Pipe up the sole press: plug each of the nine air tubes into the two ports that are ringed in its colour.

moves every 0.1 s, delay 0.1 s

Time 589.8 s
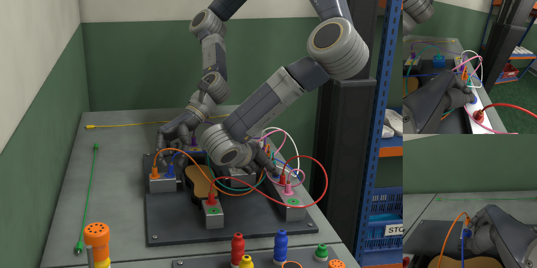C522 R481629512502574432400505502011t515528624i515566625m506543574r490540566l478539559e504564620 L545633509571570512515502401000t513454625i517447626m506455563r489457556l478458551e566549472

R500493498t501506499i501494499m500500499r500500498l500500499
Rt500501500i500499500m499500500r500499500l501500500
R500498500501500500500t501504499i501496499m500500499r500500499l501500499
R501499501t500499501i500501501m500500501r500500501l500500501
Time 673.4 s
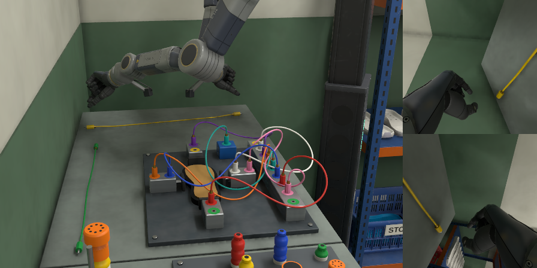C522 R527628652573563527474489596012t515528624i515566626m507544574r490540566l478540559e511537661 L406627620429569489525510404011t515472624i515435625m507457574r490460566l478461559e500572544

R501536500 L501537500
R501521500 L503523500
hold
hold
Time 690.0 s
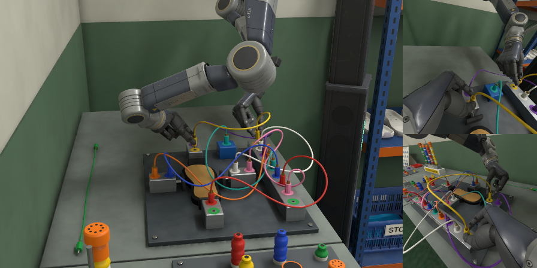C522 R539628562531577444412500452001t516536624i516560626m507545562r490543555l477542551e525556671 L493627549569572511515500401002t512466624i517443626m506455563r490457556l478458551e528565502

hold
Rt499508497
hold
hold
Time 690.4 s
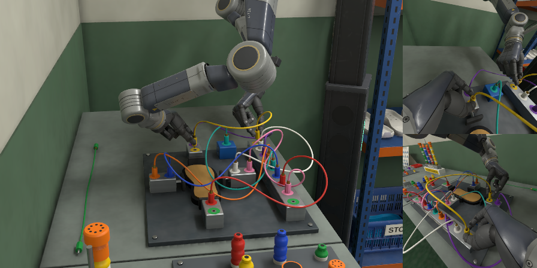C522 R539628562531577444412500452002t516536624i516560626m507545562r490543555l477542551e525556671 L493627549569572511515500401002t512466624i517443626m506455563r490457556l478458551e528565502

hold
hold
hold
hold
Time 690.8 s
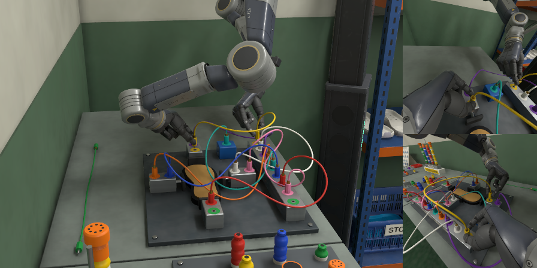C522 R539628562531577444412500452002t514536624i516560626m507545562r490543555l477542551e525556671 L493627549569572511515500401002t512466624i517443626m506455563r490457556l478458551e528565502

hold
hold
R501501502496500503500 L502500501498500500500
R501502502493500506500t499509497 L502501501496500500500
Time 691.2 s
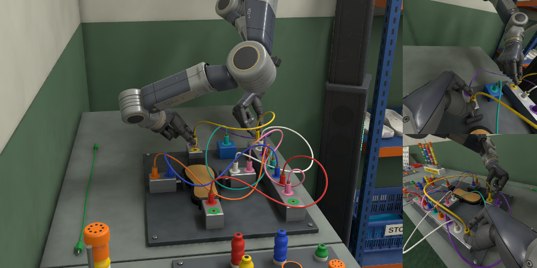C522 R539628562531577444412500452002t514536624i516560626m507545562r490543555l477542551e525556671 L493627549569572511515500401002t512466624i517443626m506455563r490457556l478458551e528565502

R502502502 L502501501t504490497
R502502501 L502501501
R501502500 L501502500
R501502500 L501503500
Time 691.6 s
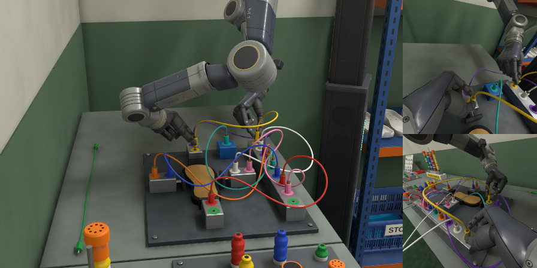C522 R539628563527575439413493452001t512536623i516560626m507545562r490543555l477542551e533561675 L493628549569572508515497401002t513466624i517443626m506455563r490457556l478458551e528565502

R501502500 L501502500
R501502501 L501501500
R501502501t502510497i502489497 L501501500
Rt502512496i502487496 Lt503488497i501512496
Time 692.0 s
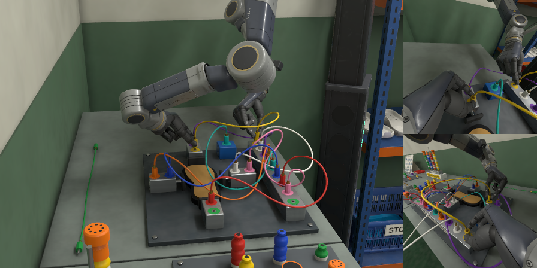C522 R538629563527575439413493452001t512536623i516560626m507545562r490543555l477542551e533561675 L493629549569572508515497401002t513466624i517443626m506455563r490457556l478458551e528566502

Rt502514495i502485495 Lt503486496i502514495
Rt502516494i502484494 Lt503484495i502516494
Rt503519493i503481493 Lt503480493i503520492
L502501500t503476490i503524489
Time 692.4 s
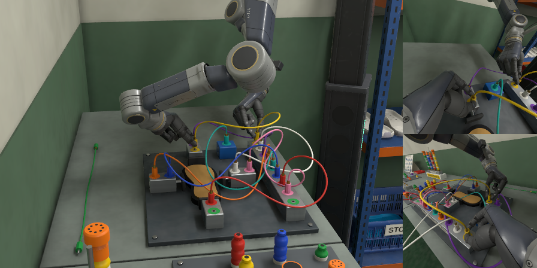C522 R538629563527575439413493452001t512537623i516559626m507545562r490543555l477542551e533561676 L493629549569572508515497401002t513466624i517443626m506455563r490457556l478458551e528566502

L502502500t504475490
hold
Lt505476491i502524489
L501501501
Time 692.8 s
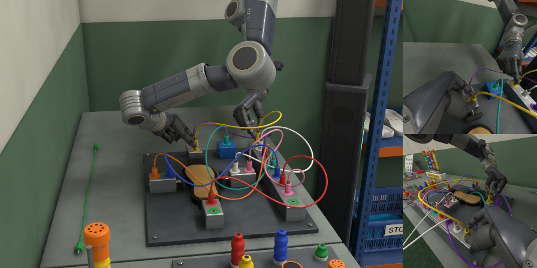C522 R539629563527575439413493452000t512537623i518559626m507545562r490543555l477542551e533561675 L493630549569572508515497401001t513465624i518444626m506455563r490457556l478458551e528566502

hold
hold
L501501501500500500500
hold
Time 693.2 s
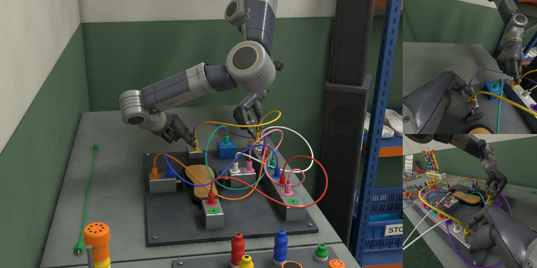C522 R539629563527575439413493452000t512536623i518559626m507545562r490543555l477542551e533561675 L493630549569572508515497401001t513465624i517444626m506455563r490457556l478458551e528566502

L502501500
hold
Rt505519493
hold
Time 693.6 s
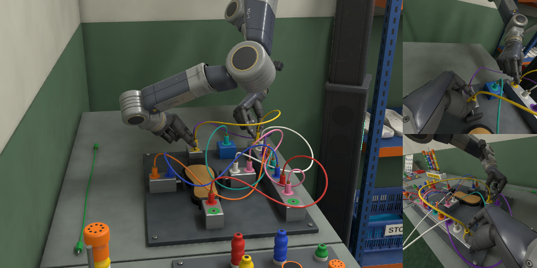C522 R539629563527575439413493452000t512536623i518559626m507545562r490543555l477542551e533561675 L493630549569572508515497401001t513465624i517444626m506455563r490457556l478458551e528566502

hold
R501499500
R501497500
R502497500t504516494i500485494
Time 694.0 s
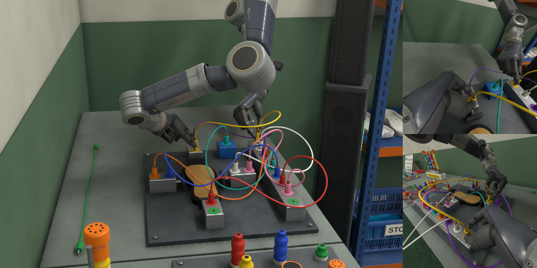C522 R539629563527575439413493452000t513536623i518559626m507545562r490543555l477542551e533561675 L493630549569572508515497401001t513465624i517444626m506455563r490457556l478458551e528566502

R503498500t504510497i499490496
R503499500t504508498i499492497
hold
R501501500
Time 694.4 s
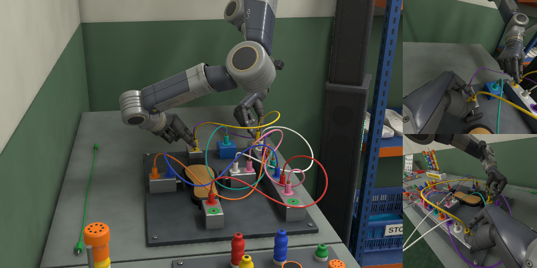C522 R539628562527575439412493452002t514536624i516560626m507545562r490543555l477542551e533561675 L493630549569572508515497401001t513465624i517444626m506455563r490457556l478458551e528566502

R501502500t501509497
R501502500
R501502501
R501501501
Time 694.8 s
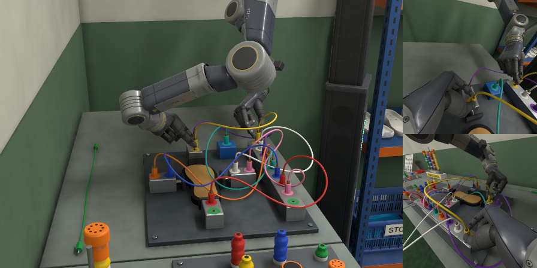C522 R539629562527575439413493452002t515536624i516560626m507545562r490543555l477542551e534562675 L493630549569572508515497401001t513465624i517444626m506455563r490457556l478458551e528566502

Rt500510497i501490497
Rt500512496i502488496
Rt500514495i502486495
Rt501516495i503485495
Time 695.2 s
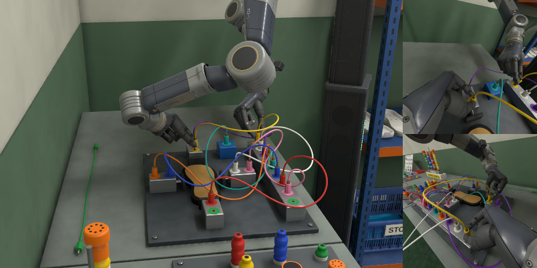C522 R539629562527575439413493452001t514536624i516559626m507545562r490543555l477542551e534562675 L493630549569572508515497401001t513465624i517444626m506455563r490457556l478458551e528566502

Rt502521492i504479492
R501502501t502523491i504477491
Rt502520492i502480492
Rt502522491i501479491
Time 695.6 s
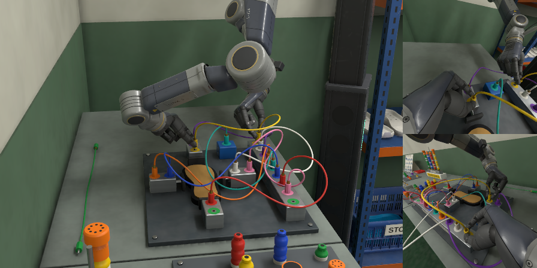C522 R539630563527575439413493452000t514537624i519559626m507545562r490543555l477542551e534562675 L493630549569572508515497401001t513465624i517444626m506455563r490457556l478458551e528566502

R500501500t503523490i502478490
hold
hold
hold
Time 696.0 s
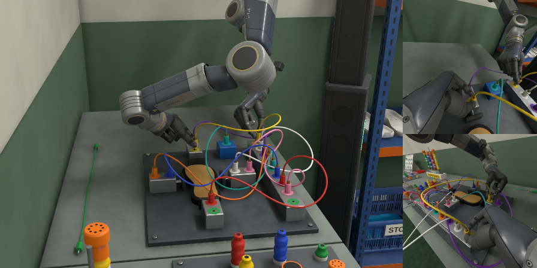C522 R539630563527575439413493452000t512537623i516559626m507545562r490543555l477542551e534562676 L493630549569572508515497401001t513465624i517444626m506455563r490457556l478458551e528566502

hold
R498503500500500495500t504526489i504474488 L501502501499500499500t506471488i504527487
R497504500500500490500t505529486i505471485e499498502 L500504501498500498500t507468485i505530484
R497504501500500493500t505530486i505470485 L500505501
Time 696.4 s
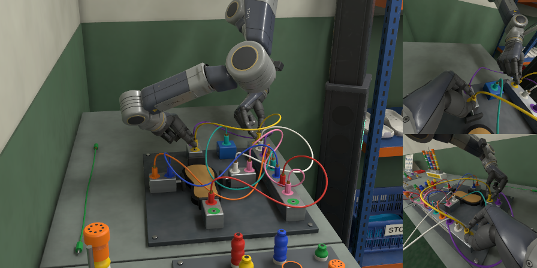C522 R539630562531573439412498452000t513537623i517559626m507545562r490543555l477542551e533561676 L493630549570571508515496401001t513465624i517444626m506455563r490457556l478458551e527566503

R498504501 L501505500
L502504500499500500500i506531484
hold
hold
